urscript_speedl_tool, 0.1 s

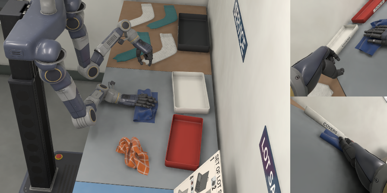R 32 1420 1635, 54 84 -2, 84 -54 -9, 29, tips 55 105 73, 27 143 97, 4 154 102, -18 141 102, -40 124 84. L 52 1268 1850, 13 99 -6, -90 14 41, 17, tips 15 -24 124, 15 -70 126, 6 -44 74, -10 -41 66, -21 -39 60. Base. Camera 2175, 2 63 78, 100 -4 0

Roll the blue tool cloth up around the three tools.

speedl(in_tool([0.006, 0.079, 0.059, 0.00, 0.00, 0.00]), a=5) # right
rq_move(177) # right
set_thumb([-0.013, 0.009, 0.006]) # right
set_index([0.000, 0.000, 0.000]) # right
set_middle([0.000, 0.000, 0.000]) # right
set_ring([0.000, 0.014, -0.010]) # right
set_little([0.000, 0.000, 0.000]) # right
speedl(in_tool([0.000, 0.000, 0.000, 0.00, 0.00, 0.00]), a=5) # left
rq_move(208) # left
set_thumb([0.000, 0.000, 0.000]) # left
set_index([0.000, 0.000, 0.000]) # left
set_middle([0.000, 0.000, 0.000]) # left
set_ring([0.000, 0.000, 0.000]) # left
set_little([0.000, 0.000, 0.000]) # left
set_base([0.000, 0.000, 0.00])
